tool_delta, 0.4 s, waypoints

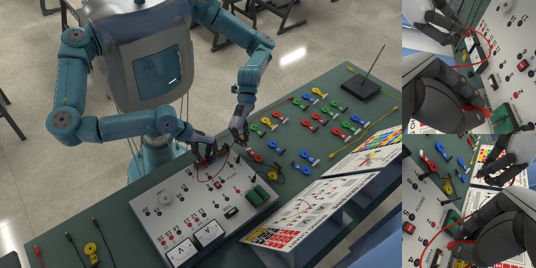R 25 803 553, 15 92 -37, 93 0 36, 4, tips 15 34 125, 25 52 126, 6 54 125. L 161 799 639, 35 89 -29, 63 0 78, 3, tips 15 -35 124, 25 -50 125, 7 -56 125. Base. Camera 1026, 1 77 64, 100 -1 0

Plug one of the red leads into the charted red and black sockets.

R475551585498516501496t503514496i498492497m500495497 L451501565500500500497t501489496i498506498m500504498 B500500500
